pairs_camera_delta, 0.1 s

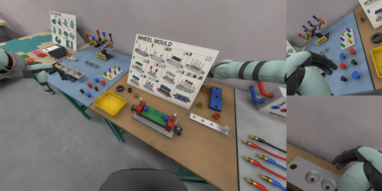R 342 -129 647, -43 37 82, 50 -66 56, 68, tips 12 -1 104, 20 80 105, 5 79 105. L -325 -42 366, 0 64 77, -1 77 -64, 65, tips 12 0 104, 20 -77 105, 5 -78 105. Base. Head 1 39. Camera 1304, 0 -64 -77

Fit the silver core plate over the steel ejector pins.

R: position x=+2 y=+11 z=+12 rotation rx=-0.1 ry=-0.3 rz=+0.2 thumb thumb_x=+0 thumb_y=+0 thumb_z=+0 index index_x=+0 index_y=+0 index_z=+0 middle middle_x=+0 middle_y=+1 middle_z=+0 | L: position x=+0 y=+0 z=+0 grip=-1 thumb thumb_x=+0 thumb_y=+0 thumb_z=+0 index index_x=+0 index_y=-1 index_z=+0 middle middle_x=+0 middle_y=+0 middle_z=+0 | base forward=+0 left=+0 turn_left=+0.0 | head pan=+0.1 tilt=+0.0
